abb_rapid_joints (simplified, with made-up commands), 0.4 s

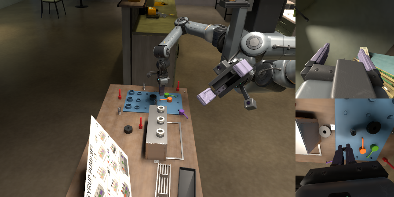R joints 86 70 -110 122 -71 -13 -43, 346 -345 917, 0 0 -100, 5 -100 0, 12. L joints 20 129 -5 130 -65 -63 116, 434 585 1490, 64 74 22, 55 -25 -80, 94. Torso joints 477. Base. Camera 671 1030 1748, -14 -84 -53, -99 15 3
T_ROB_R: MoveAbsJ [86.5,70.2,-110.1,122.3,-70.6,-13.5,-42.8], v10, fine, tool0;
T_ROB_R: g_MoveTo 12.2;
T_ROB_L: MoveAbsJ [19.9,129.5,-4.8,129.6,-65.2,-62.6,115.8], v10, fine, tool0;
T_ROB_L: g_MoveTo 94.0;
Set_torso [477.5];
Set_base [0.0,0.0,0.0];

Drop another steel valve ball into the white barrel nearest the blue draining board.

T_ROB_R: MoveAbsJ [92.3,53.3,-110.7,124.1,-73.5,-9.3,-23.7], v300, fine, tool0;
T_ROB_R: g_MoveTo 9.1;
T_ROB_L: MoveAbsJ [19.8,129.5,-5.0,129.7,-65.1,-62.8,116.0], v10, fine, tool0;
Set_torso [479.1];
Set_base [0.0,-0.1,0.0];
